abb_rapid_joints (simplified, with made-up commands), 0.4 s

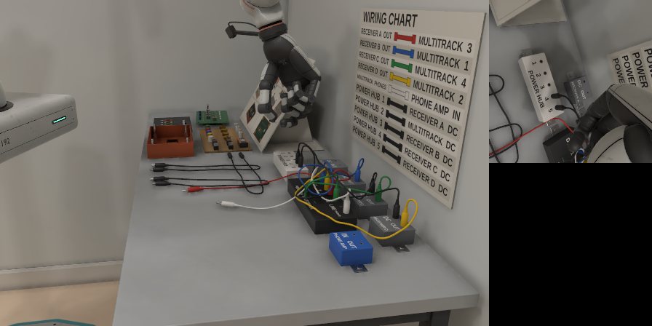R joints -32 39 88 -32 46 -19, 623 286 155, -8 -53 -85, 65 62 -44, 4, tips 24 48 155, 25 86 157, 9 61 105, -14 57 94, -30 55 84. Torso joints 589. Base. Camera 758 -702 422, -20 92 -34, 98 21 0
MoveAbsJ [-32.5,39.2,87.9,-31.9,46.1,-19.4], v10, fine, tool0;
g_MoveTo 4.2;
Set_thumb [24.2,47.9,154.5];
Set_index [25.1,85.6,156.7];
Set_middle [8.6,61.2,105.3];
Set_ring [-14.0,57.3,93.9];
Set_little [-30.4,55.2,83.9];
Set_torso [589.5];
Set_base [0.0,0.0,0.0];

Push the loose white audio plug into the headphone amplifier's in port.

MoveAbsJ [-20.1,41.0,85.6,-2.5,55.2,-63.0], v300, fine, tool0;
g_MoveTo 4.4;
Set_thumb [24.3,48.0,154.5];
Set_index [24.9,85.1,156.5];
Set_middle [8.3,61.5,105.7];
Set_ring [-14.1,57.3,93.2];
Set_little [-30.1,55.4,83.9];
Set_base [-0.1,0.1,0.0];
